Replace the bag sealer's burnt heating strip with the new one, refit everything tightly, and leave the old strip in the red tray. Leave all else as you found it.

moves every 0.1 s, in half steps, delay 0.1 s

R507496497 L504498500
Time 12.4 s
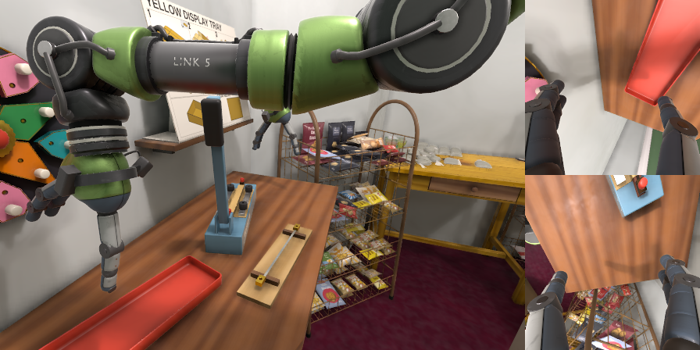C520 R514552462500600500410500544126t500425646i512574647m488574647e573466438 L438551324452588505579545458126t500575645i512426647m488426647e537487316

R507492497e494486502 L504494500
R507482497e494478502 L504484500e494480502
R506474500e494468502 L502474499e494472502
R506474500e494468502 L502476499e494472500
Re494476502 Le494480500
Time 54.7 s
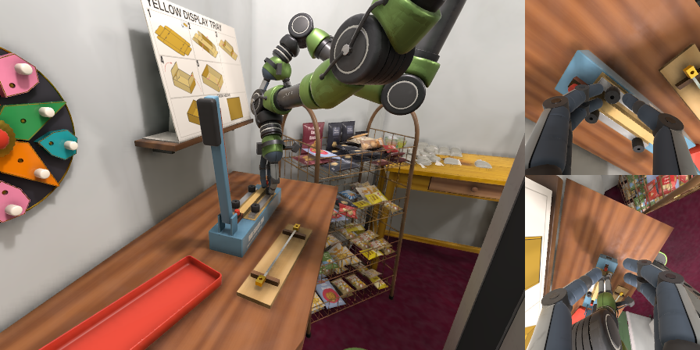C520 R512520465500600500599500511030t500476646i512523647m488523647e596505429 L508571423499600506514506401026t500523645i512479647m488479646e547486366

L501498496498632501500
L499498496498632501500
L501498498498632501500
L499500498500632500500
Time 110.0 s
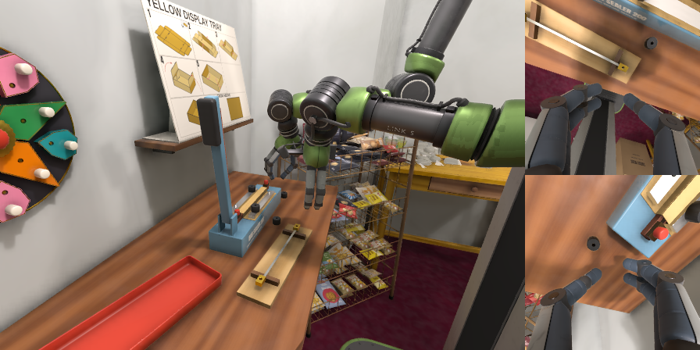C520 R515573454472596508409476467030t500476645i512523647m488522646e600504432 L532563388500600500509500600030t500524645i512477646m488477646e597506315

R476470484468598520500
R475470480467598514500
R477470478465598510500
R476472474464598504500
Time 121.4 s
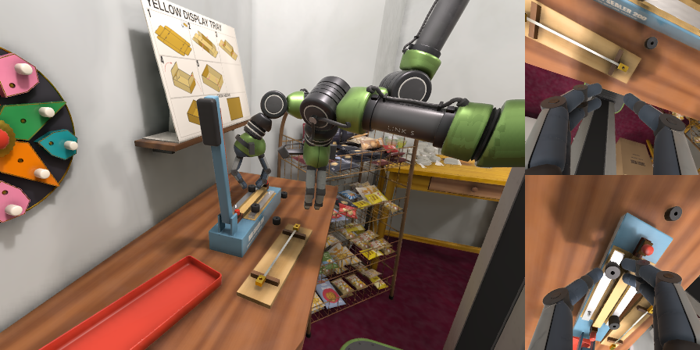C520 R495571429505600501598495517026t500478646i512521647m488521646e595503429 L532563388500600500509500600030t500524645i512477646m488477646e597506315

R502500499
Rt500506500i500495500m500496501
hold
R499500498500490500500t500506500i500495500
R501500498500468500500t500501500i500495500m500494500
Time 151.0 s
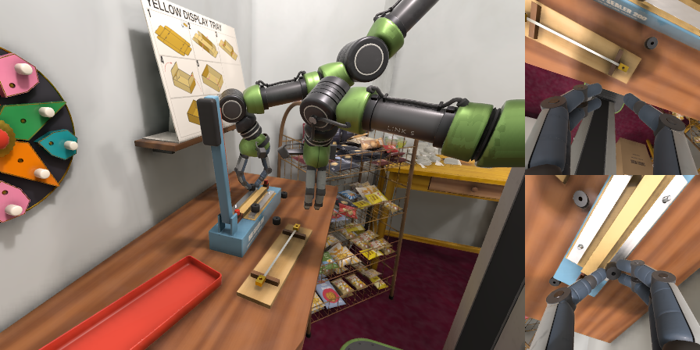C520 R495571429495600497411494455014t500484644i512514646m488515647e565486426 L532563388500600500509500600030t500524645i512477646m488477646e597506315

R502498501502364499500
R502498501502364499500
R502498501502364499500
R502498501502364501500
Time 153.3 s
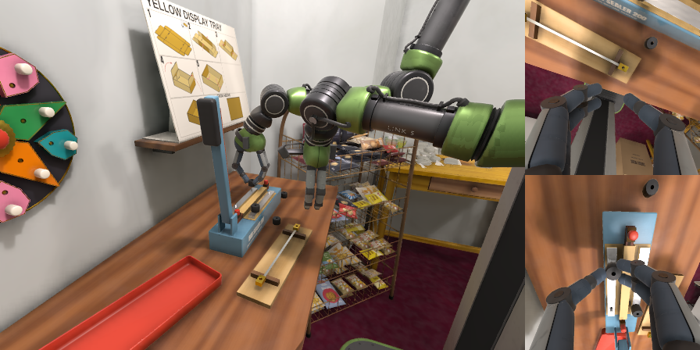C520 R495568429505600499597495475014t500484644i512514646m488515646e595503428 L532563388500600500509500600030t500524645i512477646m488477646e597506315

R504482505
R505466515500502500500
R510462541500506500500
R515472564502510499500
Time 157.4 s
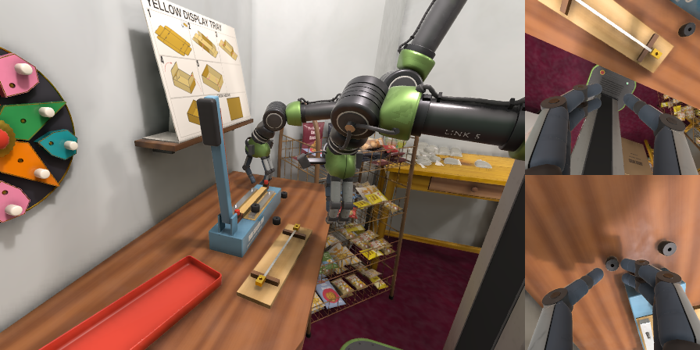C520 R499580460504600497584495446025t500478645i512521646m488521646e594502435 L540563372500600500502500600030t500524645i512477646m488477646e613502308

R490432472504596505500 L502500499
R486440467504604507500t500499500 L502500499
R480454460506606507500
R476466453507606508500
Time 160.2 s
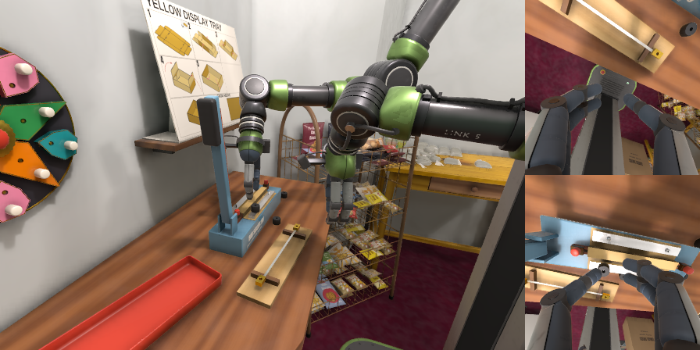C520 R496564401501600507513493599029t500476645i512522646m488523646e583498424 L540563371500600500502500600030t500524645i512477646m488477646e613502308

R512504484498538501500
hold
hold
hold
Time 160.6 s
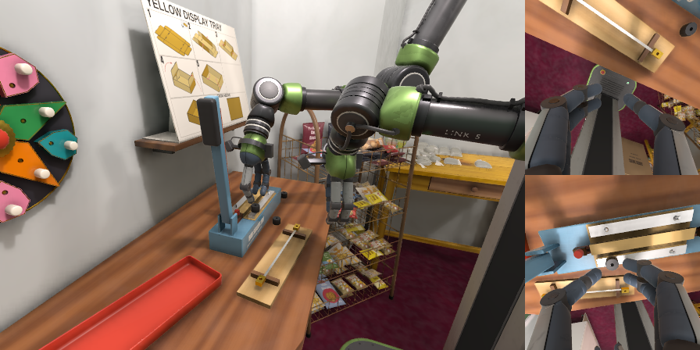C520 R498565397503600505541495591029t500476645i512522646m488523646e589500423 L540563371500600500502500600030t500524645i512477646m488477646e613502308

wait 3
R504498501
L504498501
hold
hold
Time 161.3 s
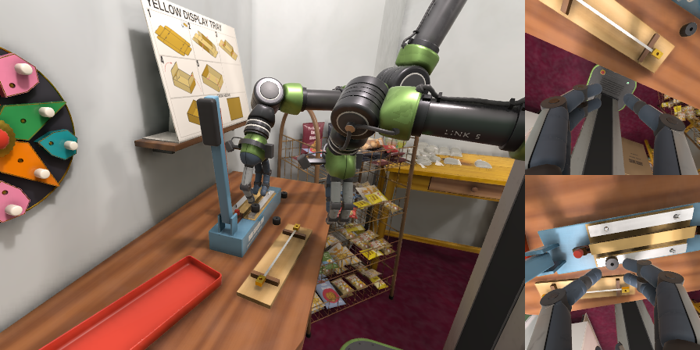C520 R498565397503600505541495591029t500476645i512522646m488523646e589501423 L541563371500600500502500600030t500524645i512477646m488477646e613502308

R502500501
L502500499
hold
R502504501
R502514501
R502524501
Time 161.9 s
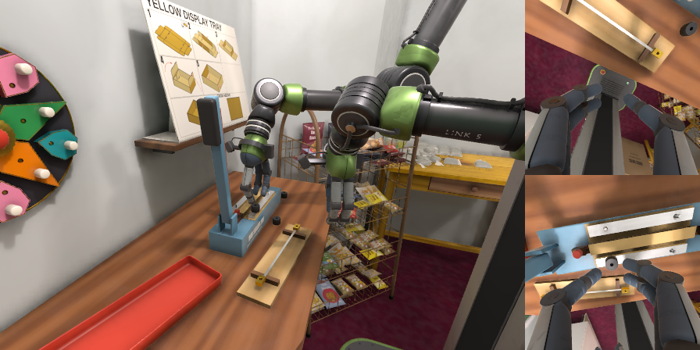C520 R498566398503600505541495591029t500476645i512522646m488523646e590501423 L541563371500600500502500600030t500524645i512477646m488477646e613502308

R500528500
R500524500
R500518500
R502510501
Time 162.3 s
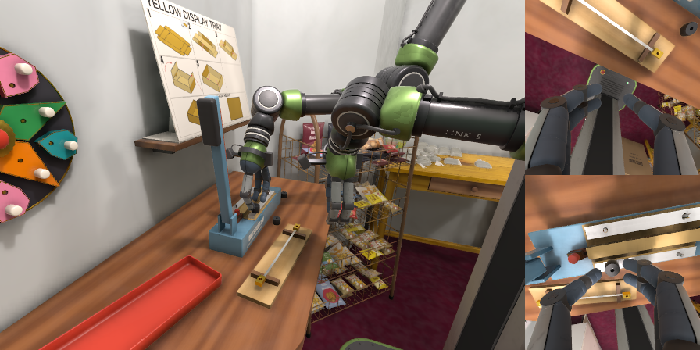C520 R498570398503600505541494591029t500476645i512522646m488523646e589500423 L541563371500600500502500600030t500524645i512477646m488477646e613502308

hold
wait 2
Rt500503500i500496500m500497500
R502500499t500507500i500494500m500493500
Rt500503500i500498500m500498500
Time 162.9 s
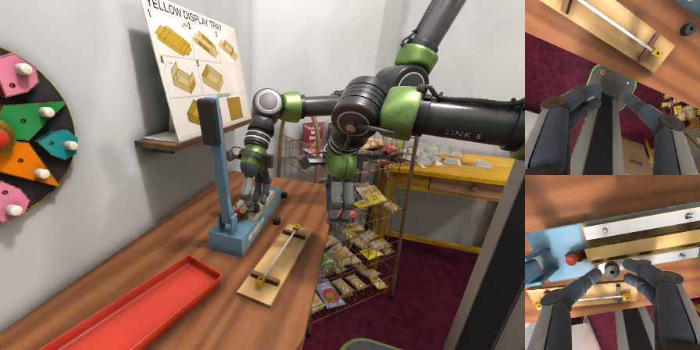C520 R498571398503600505541495591029t500476645i512522646m488522646e589500423 L541563371500600500502500600030t500524645i512477646m488477646e613502308

Rt500502500i500498500m500499500
Rt500499500i500496500m500496500
Rm500496500
Ri500496500
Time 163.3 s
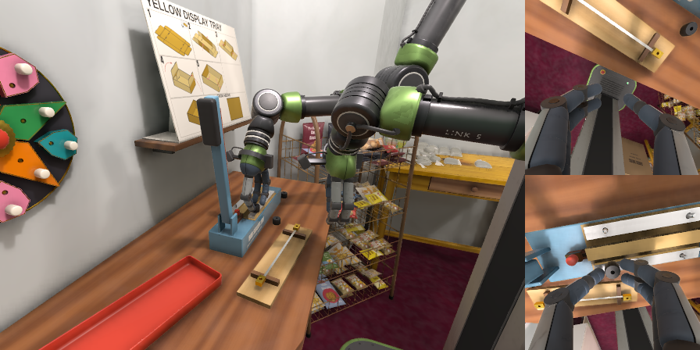C520 R498571398503600505541495591021t500480645i512518646m488519646e589500423 L541563371500600500502500600030t500524645i512477646m488477646e613502308

Ri500499500m500499500
Rt500506498i500496499m500497499
Rt500512496i500492497m500493498
R502498499500496500500t500511497m500494498
R502498499500476500500t500507498i500495498m500496499
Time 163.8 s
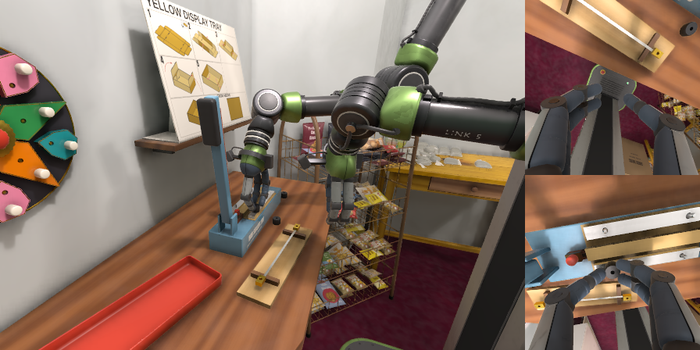C520 R498571398503600505541495591014t500482644i512513646m488514646e589500423 L541563371500600500502500600030t500524645i512477646m488477646e613502308

R502498501500448500500t500507497i500494498m500495498
R504498501500414500500
R504498501500386500500t500509497i500493498m500493498
R504498501498370501500t500510497m500493498
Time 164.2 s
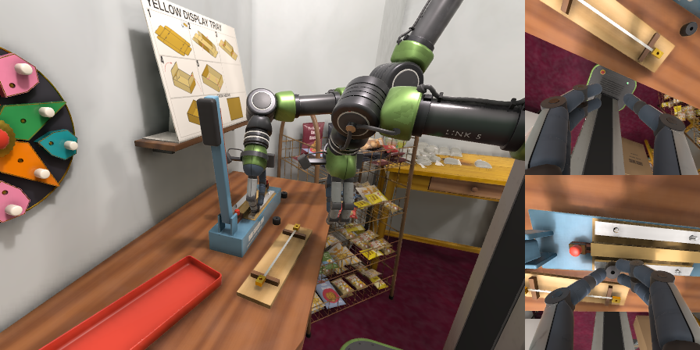C520 R498571398501600506508494599013t500483644i512513646m488514645e585499423 L541563371500600500502500600030t500524645i512477646m488477646e613502308

R504498501498364499500t500512496i500492497m500492497
R505498503498362499500t500513495i500491496m500491496
R505498503499362498500
R505498503500362500500m500491497
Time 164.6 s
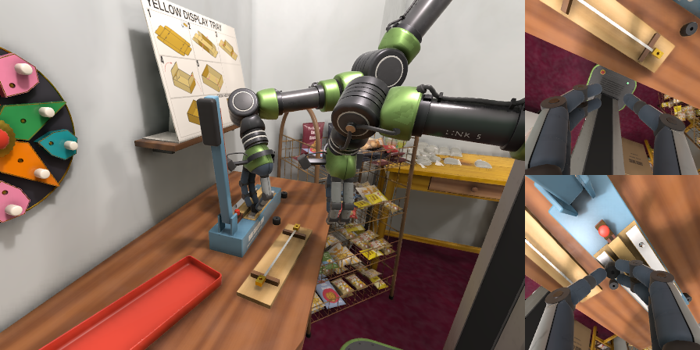C520 R498571398496600504434494575012t500483644i512512646m488513645e573492421 L541563371500600500502500600030t500524645i512477646m488477646e613502307

R503498503502362499500m500492497
R503498503502362499500
R503498503502362499500
R503498503499362498500
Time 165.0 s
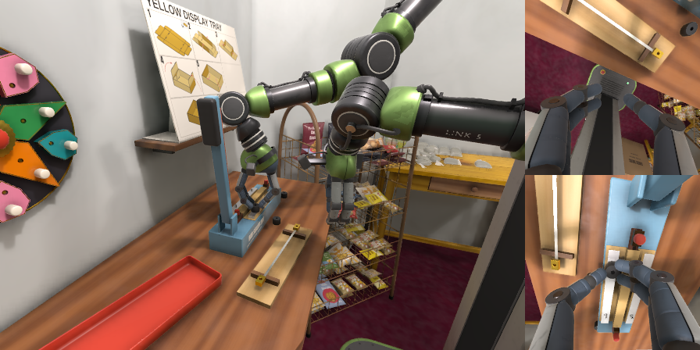C520 R499571398494600500400494504012t500483644i512512645m488513645e564485416 L541563371500600500502500600030t500524645i512477646m488477646e613502307

R501498504501362498500t500511496i500493497
R501498504502362499500t500507498i500496499m500496499
R501498504501362502500t500503500i500499500m500499500
R501498504501362502500
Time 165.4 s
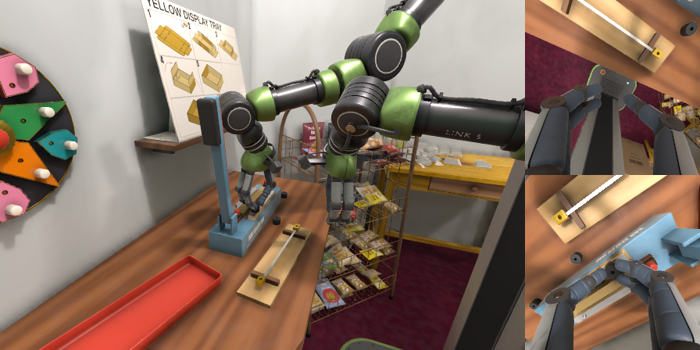C520 R499571398496600496429494430013t500483644i512512646m488513646e565485411 L541563371500600500502500600030t500524645i512477646m488477646e613502308

R501498504502362499500
R501500502502362501500
R501500502502362501500i500497499m500497499
R501500502501362502500
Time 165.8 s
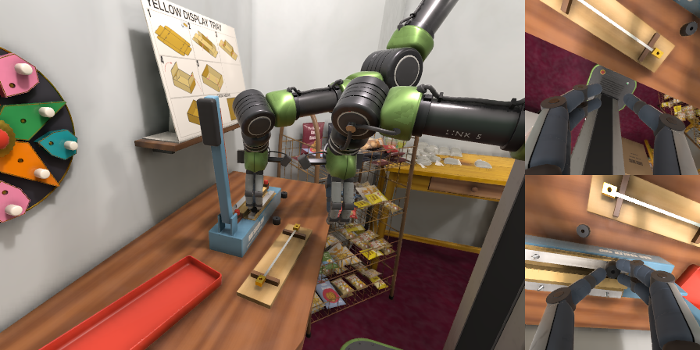C520 R498571398500600494502494400014t500483645i512514646m488514646e576492411 L541563371500600500502500600030t500524645i512477646m488477646e613502308

R501500502501362502500t500505498i500496498
R500500500501362502500t500506498i500495498m500495498
R500500500501362502500
R502498499501364502500
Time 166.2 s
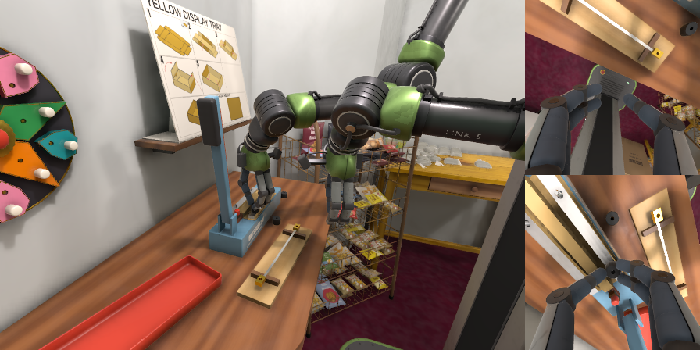C520 R498571398505600496574494433013t500483645i512513646m488514646e588499416 L541563371500600500502500600030t500524645i512477646m488477646e613502308

R502498499499372502500
R500498500499408502500
R500500500499450502500t500504499i500498500m500497499
hold
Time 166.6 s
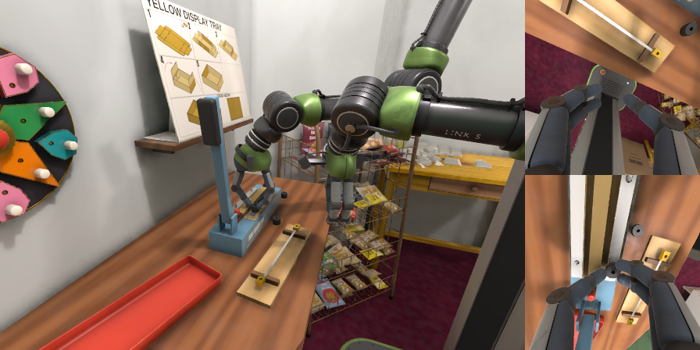C520 R498571398506600500600494494013t500483645i512513646m488514646e595502420 L541563371500600500502500600030t500524645i512477646m488477646e613502308

Ri500497499
R502500501
R502500501500500500500
R502500501500504500500t500502499i500498499m500498499
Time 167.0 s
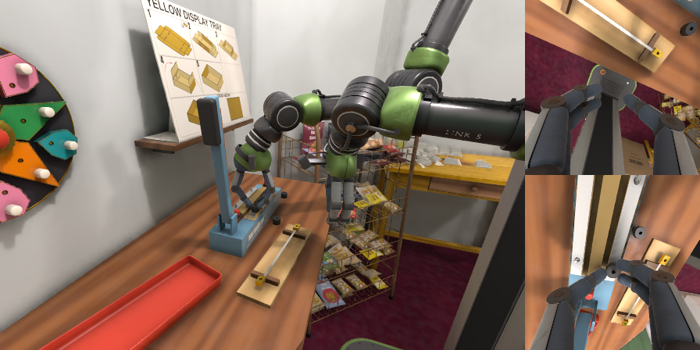C520 R498571398505600500600495498013t500483645i512513646m488514646e595502420 L541563371500600500502500600030t500524645i512477646m488477646e613502308

R502500501500512500500t500501500i500500501m500499500
R502500501500532500500t500499500i500502500m500501500
R502500501500560500500t500497500i500503500m500503500
R504500501500588500500t500496500i500504500m500504500
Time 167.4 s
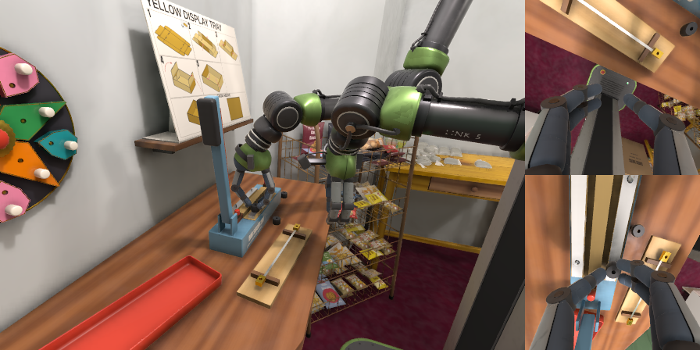C520 R498571398505600499599494487015t500482645i512514646m488515646e595502420 L541563371500600500502500600030t500524645i512477646m488477646e613502308

R504500501500612500500t500496500i500504500
R502498501502624499500i500503500
R501498502502630501500t500499500i500504500m500502500
R501496502502632501500m500502500
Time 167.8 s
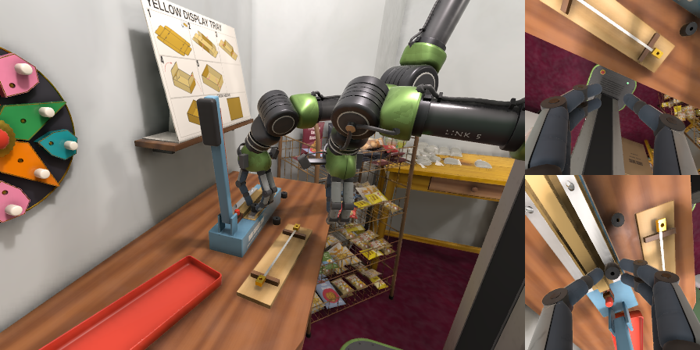C520 R499571398505600496572494430023t500478645i512518646m488519646e590500417 L541563371500600500502500600030t500524645i512477646m488477646e613502308

R502496501502632501500
R502498501502632499500
R502498501500632500500t500499500
R502498501500632500500m500501500
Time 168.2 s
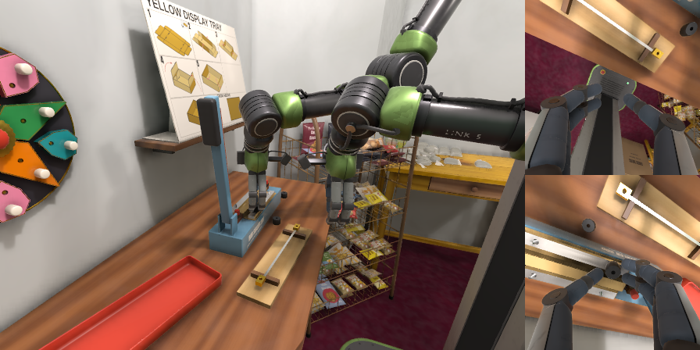C520 R499571398500600494502494400025t500478645i512521646m488520646e580495412 L541563371500600500502500600030t500524645i512477646m488477646e613502308

R504498501500632500500
R504496501501632498500
R504496501499632498500
R502496501499632498500
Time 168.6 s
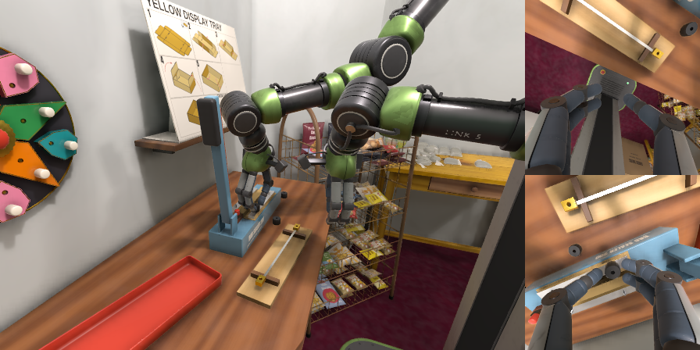C520 R499571398496600496431494428027t500477645i512521646m488521646e568487411 L541563371500600500502500600030t500524645i512477646m488477646e613502307

R502498501499632498500
R502498501499632498500
R504498501500632500500
R504500501500632500500
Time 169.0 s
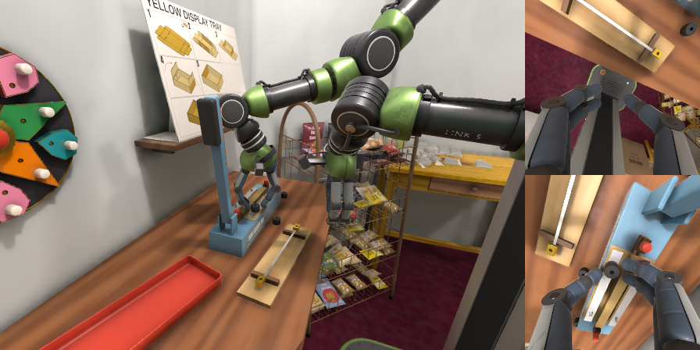C520 R498571398494600500400494497027t500477645i512521646m488521646e563483414 L541563371500600500502500600030t500524645i512477646m488477646e613502307

R504498499500632500500
R502498499498632499500
R502498499498632499500
R502498499498632501500
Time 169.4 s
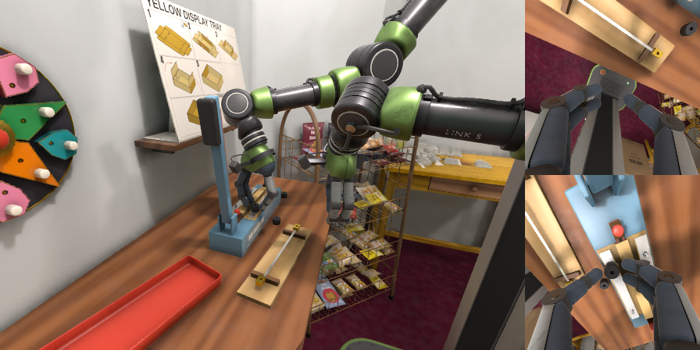C520 R498571398496600504427494568027t500477645i512521646m488521646e569489419 L541563371500600500502500600030t500524645i512477646m488477646e613502307

R502498499500632500500
R502498499500632500500
R502500501498632501500
R502500501498632501500
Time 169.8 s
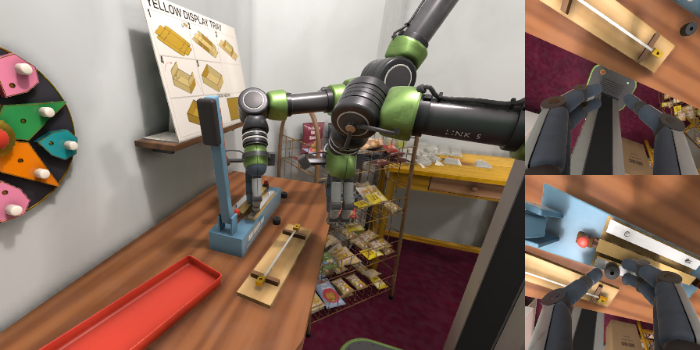C520 R498571398500600506497494600027t500477645i512521646m488521646e580496422 L541563371500600500502500600030t500524645i512477646m488477646e613502307

R502500501499632502500
R502498499501630502500
R502498499501628502500
R499498498499612502500
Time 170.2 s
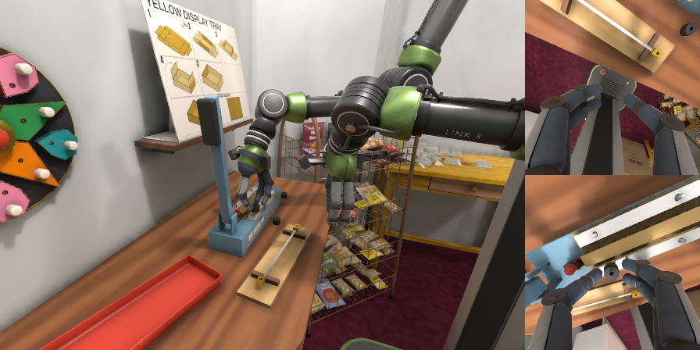C520 R498572398505600505568493573027t500477645i512521646m488521646e591501423 L541563371500600500502500600030t500524645i512477646m488477646e613502308

R499498498499572502500
R499498498499534502500
hold
hold
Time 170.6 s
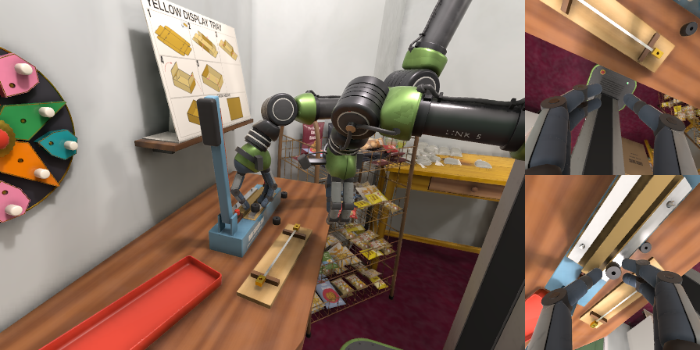C520 R498571398505600502591495540027t500477645i512521646m488521646e595502422 L541563371500600500502500600030t500524645i512477646m488477646e613502308

hold
Rt500502500i500498500m500498500
Rt500504500i500495500m500496500
R504498501
Rt500504500i500495500m500496500
Rt500504500i500495500m500496500
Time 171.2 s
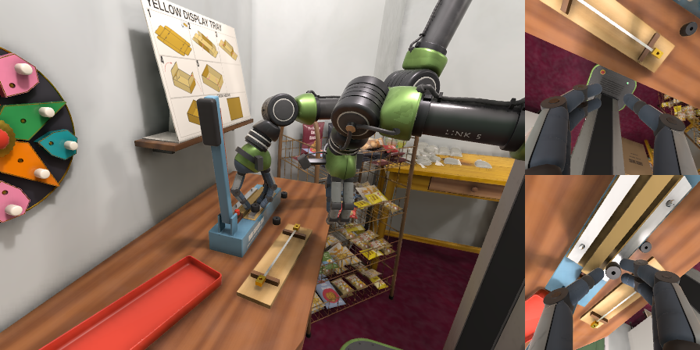C520 R498571398505600502591495540021t500480645i512518646m488518646e595503422 L541563371500600500502500600030t500524645i512477646m488477646e613502308

Rt500499500m500496500
Rt500501500i500499500m500499500
Rt500505498i500497499m500497499
Rt500510497i500495498m500495498
Rt500511496i500494497m500494497
Rt500511496i500493497m500493497
R504498499500480500500m500493498
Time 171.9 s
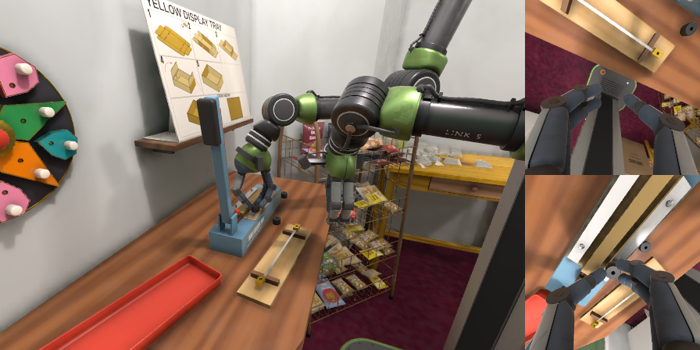C520 R498571398505600502591495540014t500483645i512513646m488515646e595503422 L541563371500600500502500600030t500524645i512477646m488477646e613502308

R504498499500456500500
R504498499500420500500
R504500499500392500500
R506500498500374500500
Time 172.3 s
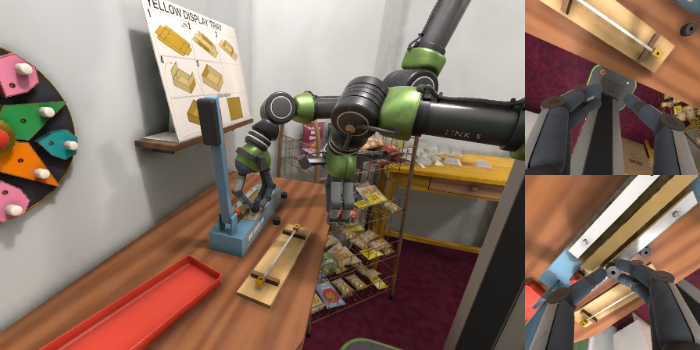C520 R498571398505600503581494559013t500483645i512513646m488514646e594502422 L541563371500600500502500600030t500524645i512477646m488477646e613502308

R506498498498366501500
R506498500498362501500
R506498500498362499500
R507498502498362499500
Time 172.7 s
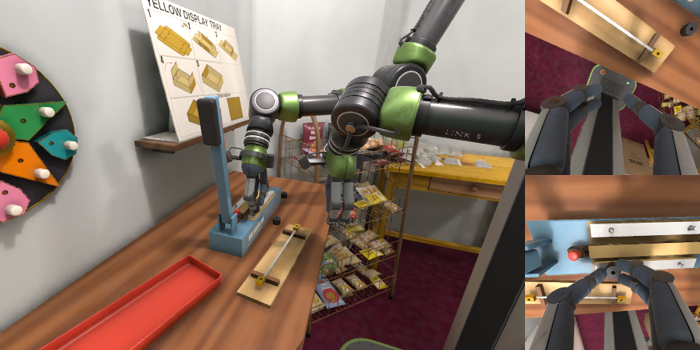C520 R498571397500600506518494598013t500483645i512513646m488514646e586499423 L541563371500600500502500600030t500524645i512477646m488477646e613502307

R505498503499364498500
R505498503499364498500
R505498503499364498500
R506498505499364498500
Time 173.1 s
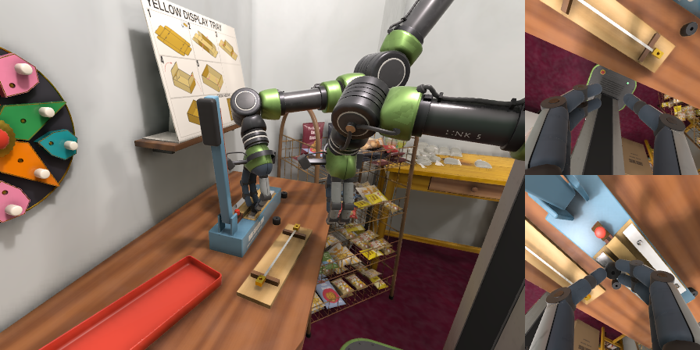C520 R498571397496600505442494581013t500483645i512513646m488514646e573492421 L541563371500600500502500600030t500524645i512477646m488477646e613502307

R506498505501364498500
R504498505502364499500
R504498505502364499500
R504498505502364499500
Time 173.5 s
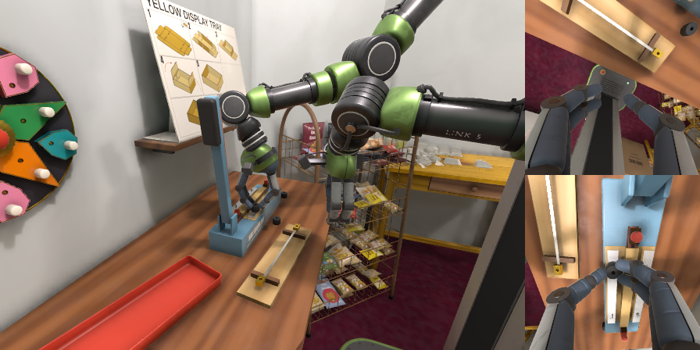C520 R499571397494600500401494514013t500483645i512513646m488514646e565485416 L541563371500600500502500600030t500524645i512477646m488477646e613502307

R501498504502364499500
R501498504502364499500
R501498504502364499500
R501498504502362499500
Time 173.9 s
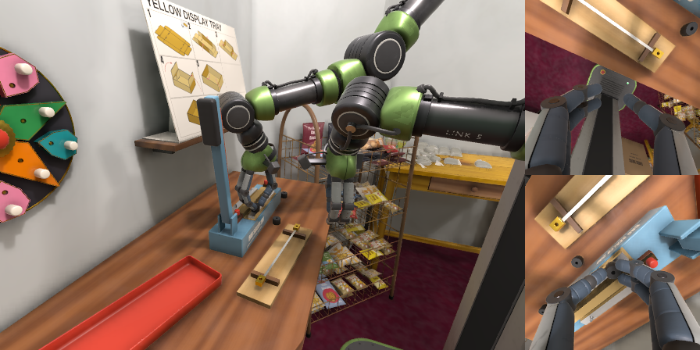C520 R499571398496600496421494439013t500483645i512513646m488514646e566485412 L541563371500600500502500600030t500524645i512477646m488477646e613502308

R499498502502362499500
R499498502501364502500
R499498502501364502500
R500498500501364502500
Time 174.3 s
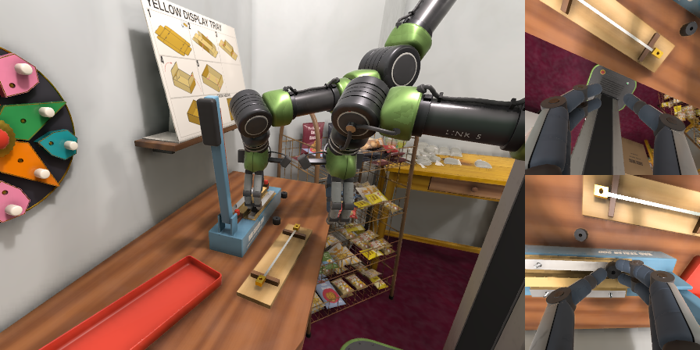C520 R499571398500600494490494401013t500484644i512513646m488514646e576492411 L541563371500600500502500600030t500524645i512477646m488477646e613502308

R500498500501364502500
R500498500501364502500
R500498500501364502500
R501498498501366502500
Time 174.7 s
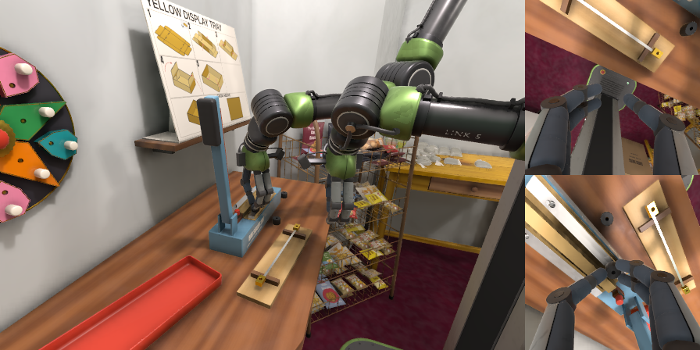C520 R498571398504600495565493424013t500484644i512513646m488515646e588499415 L541563372500600500502500600030t500524645i512477646m488477646e613502308

R501498498501370502500
R502498499499400504500
R502498499499442504500
Rt500509497i500495498m500492497
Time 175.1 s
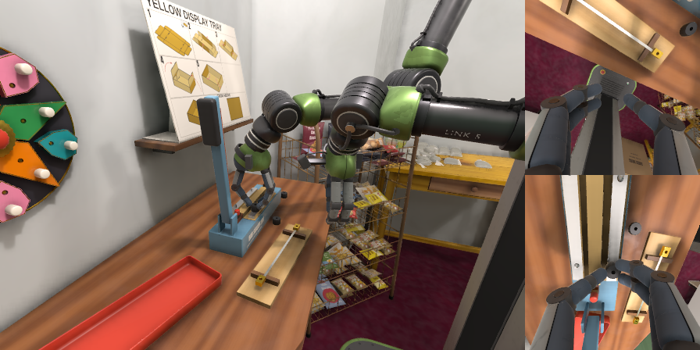C520 R498571398506600500599494488013t500484644i512513646m488514646e595502420 L541563371500600500502500600030t500524645i512477646m488477646e613502308

hold
hold
hold
R502500501499508498500t500506498i500496499m500495498
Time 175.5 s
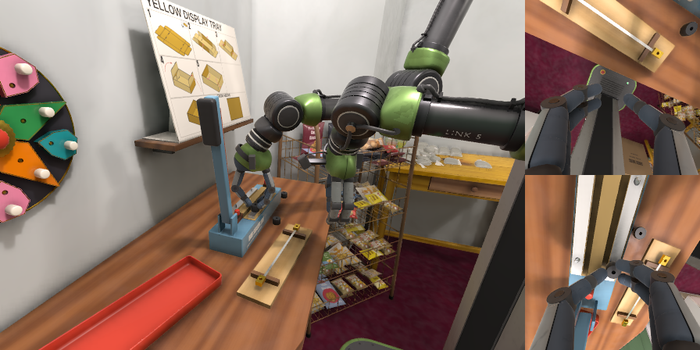C520 R498571398505600500600495499012t500484644i512513646m488514646e596503420 L541563371500600500502500600030t500524645i512477646m488477646e613502308

R502500501499522498500t500501500i500499500m500499500
R504500501500550500500t500499500i500501500m500501500
R504500501500578500500t500498500i500502500m500502500
R504500501500604500500t500497500i500504500m500503500
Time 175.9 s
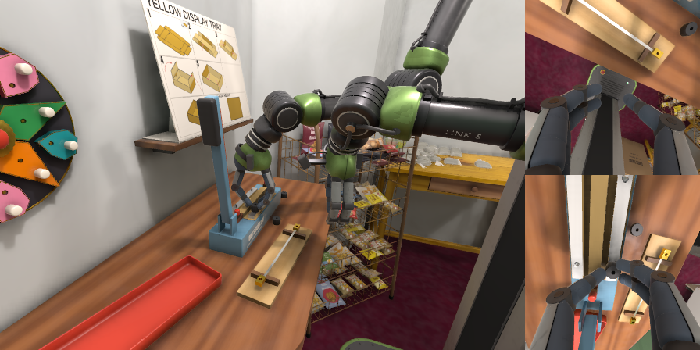C520 R498571398505600499598494481015t500482645i512513646m488516646e595502420 L541563371500600500502500600030t500524645i512477646m488477646e613502308

R502500501500620500500t500497500i500504500m500504500
R502498501502630499500
R501496502502632501500t500499499i500502500
R501496502502632501500i500503500m500502500
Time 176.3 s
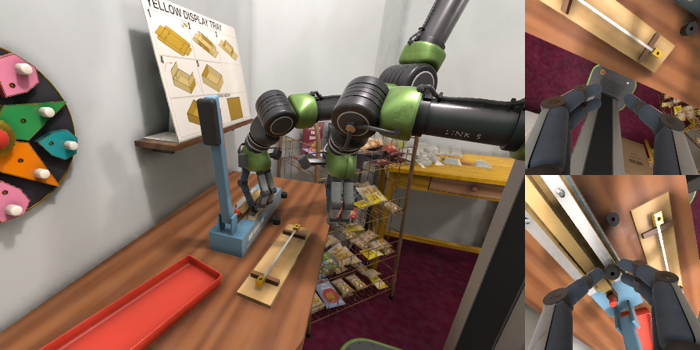C520 R499571398504600495563494422022t500479645i512517646m488519646e589500416 L541563371500600500502500600030t500524645i512477646m488477646e613502308

R502498501502632499500t500499500i500503500
R502498501502632499500i500503501
R502498501502632499500t500499501m500501500
R502498501502632499500
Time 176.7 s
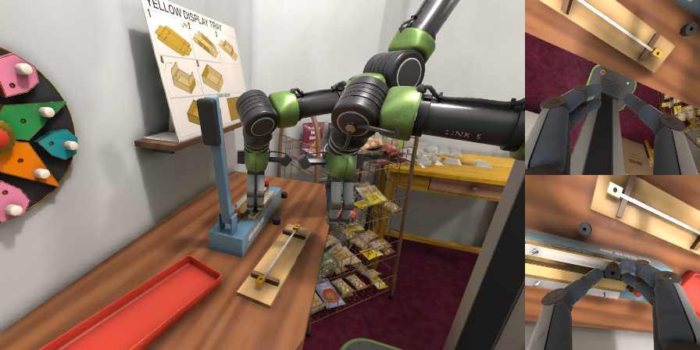C520 R499571398499600494490494401025t500478645i512520646m488521646e578493412 L541563371500600500502500600030t500524645i512477646m488477646e613502308

R504498501500632500500i500501500
R504496501500632500500
R504496501499632498500
R502496501499632498500
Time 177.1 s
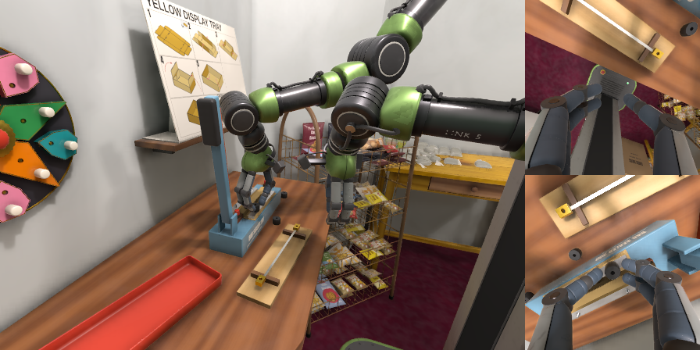C520 R499571398495600497423494437026t500478645i512521647m488521646e567486411 L541563371500600500502500600030t500524645i512477646m488477646e613502307

R502498501499632498500
R502498501500632500500
R504500501500632500500
R504500501500632500500
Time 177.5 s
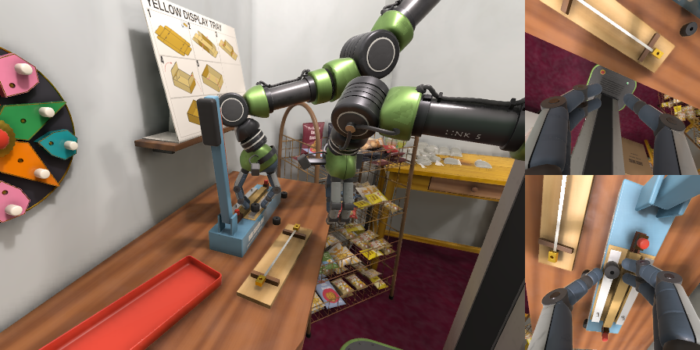C520 R498571398494600501401494509027t500478645i512521647m488521646e563484415 L541563371500600500502500600030t500524645i512477646m488477646e613502307

R504498499498632499500
R502498499498632499500
R502498499498632501500
R502498499498632501500
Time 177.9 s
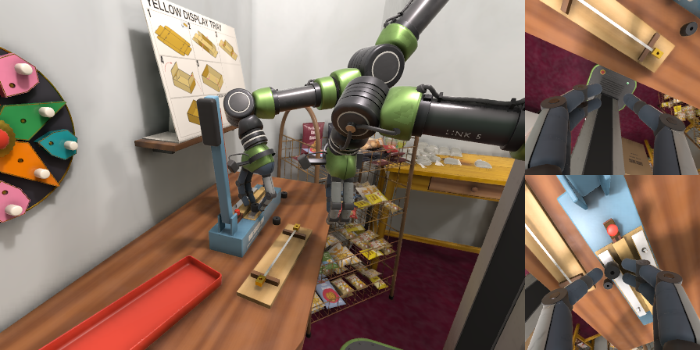C520 R498571398497600505436494577027t500478645i512521647m488521646e570490420 L541563371500600500502500600030t500524645i512477646m488477646e613502307

R504498499498632501500
R502498501498632501500
R502498501500632500500
R502500501500632500500
